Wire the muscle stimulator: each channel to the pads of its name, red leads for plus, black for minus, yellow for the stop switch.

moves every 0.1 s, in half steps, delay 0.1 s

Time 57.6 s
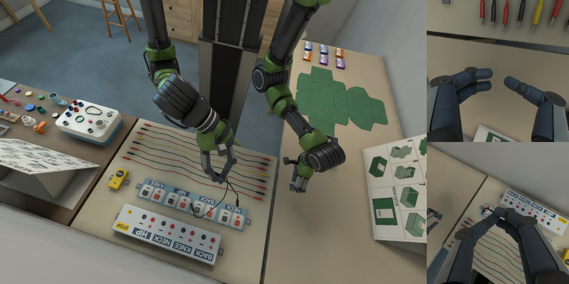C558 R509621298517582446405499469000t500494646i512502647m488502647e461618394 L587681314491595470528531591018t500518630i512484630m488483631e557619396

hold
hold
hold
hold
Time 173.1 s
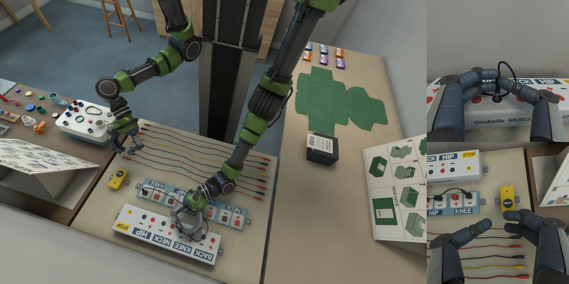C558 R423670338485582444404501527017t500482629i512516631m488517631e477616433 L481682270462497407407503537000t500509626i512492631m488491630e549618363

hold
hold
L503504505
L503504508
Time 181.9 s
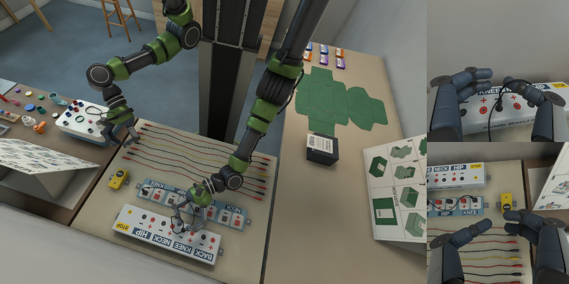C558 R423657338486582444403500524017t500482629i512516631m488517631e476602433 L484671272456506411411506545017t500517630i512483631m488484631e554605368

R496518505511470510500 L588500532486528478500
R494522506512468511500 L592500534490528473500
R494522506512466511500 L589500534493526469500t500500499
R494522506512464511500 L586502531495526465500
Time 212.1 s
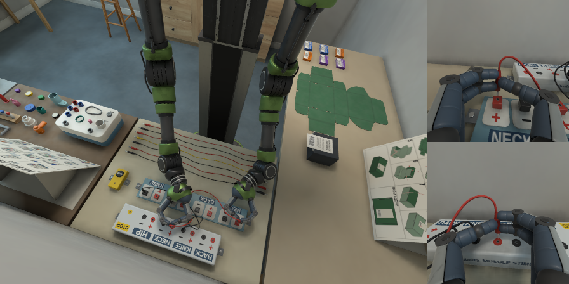C558 R471680275480503402402494520000t500491626i512507630m488508630e458619396 L532684279479503402403506521000t500509626i512492630m488492630e562620391

hold
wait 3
R503504508492500498500 L501502509493500504500
R503508512485500498500e504498469 L502506515488500507500
R501510509486500497500e506496461 L504510510
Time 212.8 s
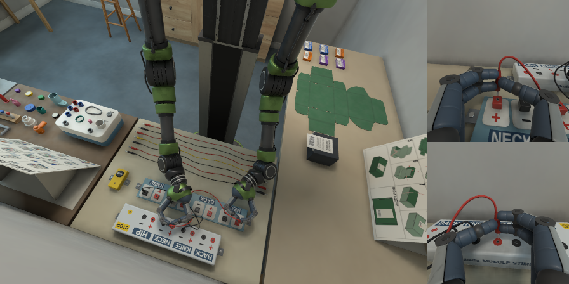C558 R471680275480502402402494520000t500491626i512507630m488508630e458619396 L532684279479502402402506521000t500509626i512492630m488492630e562620391

R498510501492500498500e505494464 L503510501
R497508492 L500508493
R497510492 L497510492
R500508496 L498508497
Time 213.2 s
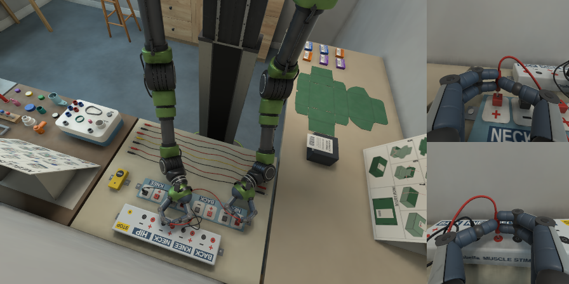C558 R471682275480497402402497520000t500491626i512507630m488508630e459618389 L532685279479498402402504521000t500509626i512492630m488492630e562621387

R500508500 L498508501
R500508504 L499508503
R499510506 L499510503
R499506503
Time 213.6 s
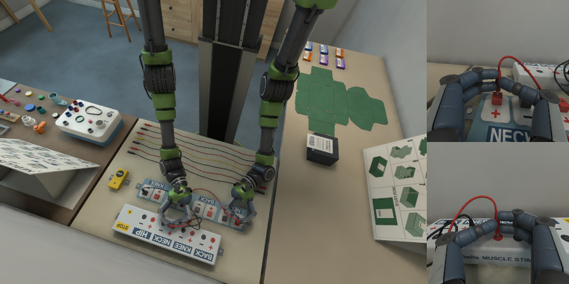C558 R471684275480496402402497520000t500491626i512507631m488508630e459617385 L532687279479497402402504521000t500509626i512492631m488492630e562621385

hold
hold
hold
Rt500515490i500486490m500486491 Lt500485489i500514490m500515490
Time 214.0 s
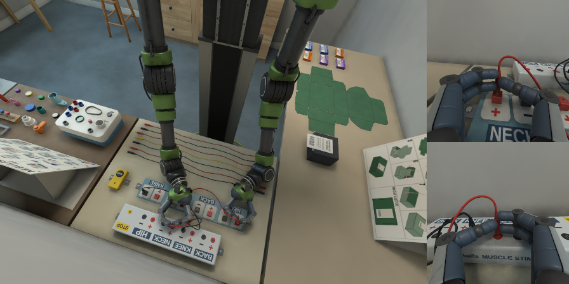C558 R471684275480496402402497520000t500491626i512507631m488508630e459616384 L532688279479497402402504521000t500509626i512492631m488492630e562621384

R501500502503500501500t500507496i500495495m500494495 L498498501t500494496i500506495m500506495
R502494499512500500500t500496502i500505499m500505499 L497494499511500498500t500505502i500495499m500496499
R503488498520500497500t500492504i500509500m500508501 L499488498520500497500t500509503i500491500m500492500
R500486500518500498500t500490504i500510500m500509501 L499486498t500510504i500491500m500491500
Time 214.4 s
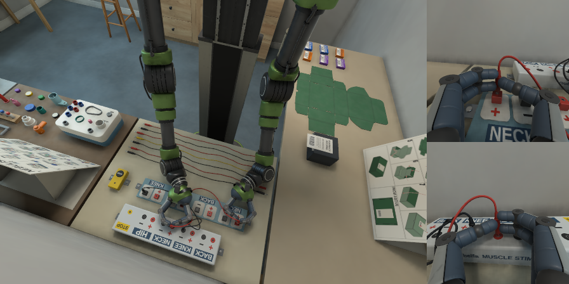C558 R472684275480498402402497520001t500491626i512508630m488509630e459617386 L531688279479499402402504521001t500509626i512491630m488491630e562621385

R498488501511500498500t500491504i500507501m500507501 L500488500509498499500t500509503i500494501m500493501
Rt500497501i500503500m500503500 Lt500503501m500498500
Lt500500501
Rt500501499m500499500 Lt500498500m500501500
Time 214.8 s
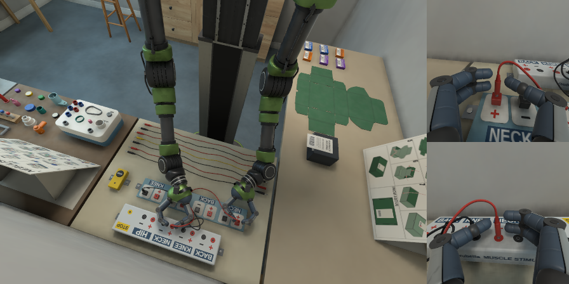C558 R472683274480507402402496520019t500481630i512517630m488517631e458619395 L531686279479507402402504521019t500519630i512483630m488483630e562621391

hold
hold
R501498502 L501500502
R499498498t500504500i500496500m500496500 L500500500t500495500i500504500m500504501
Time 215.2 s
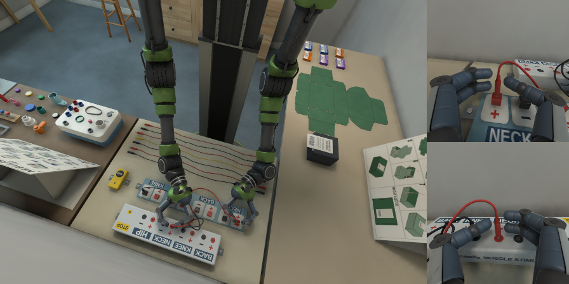C558 R472683274480507402402496520018t500482629i512517630m488517630e458619395 L531686279480507402402503521017t500518630i512483631m488483630e562621391

Rt500505500i500495500m500495500 Li500505500
Rt500505500m500495500 L499500498t500495500i500505500m500505500
Rt500505500i500495500m500495500 Lt500495500i500505500m500505500
R501498502t500505500i500495500m500495500 Lt500495500i500505500m500505500
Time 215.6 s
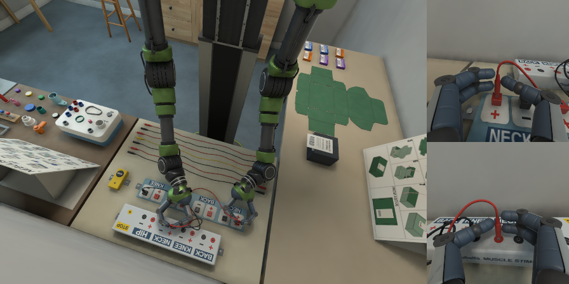C558 R471683274480507402402496520009t500487629i512513630m488512631e458619394 L531686278480507402402503521008t500513630i512488631m488487631e562621390

Rt500499500i500495500m500499500 Lt500500499i500505500m500501500
Rt500499500i500498500 Lt500495497i500503498m500504498
Rt500509494i500494496m500493496 Lt500486490i500510493m500511493
Rt500518487i500489492m500486492 Lt500479484i500515490m500516490
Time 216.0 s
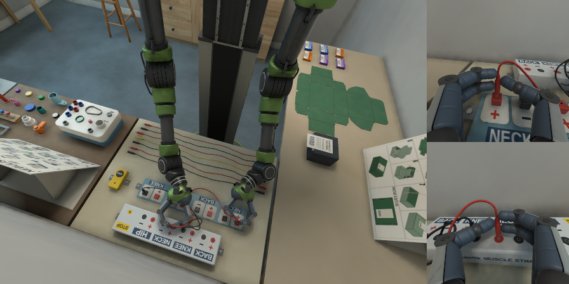C558 R472683274480507402402496520006t500487630i512509631m488511631e458619394 L531686278480507402402503521005t500512630i512490631m488489631e562621390

Rt500523481i500484489m500482488 Lt500483488i500512493m500513492
Rt500521483i500485490m500483489
R500500504t500517488i500488493m500485491 Lt500485490
R499502506t500515490m500486492
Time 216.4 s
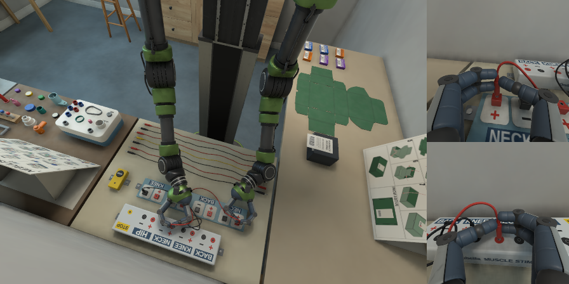C558 R472683274480507402402497520001t500491627i512508629m488510630e458619394 L531686278480507402402503521002t500509628i512491630m488490630e562621390

R500504507t500517488i500487493m500484491 L500502504
R498506508t500519486i500485491m500483489 L501506506
R498512508 L503512508t500484489i500513493m500514492
R498518508 L504520510t500482487i500515491m500516491
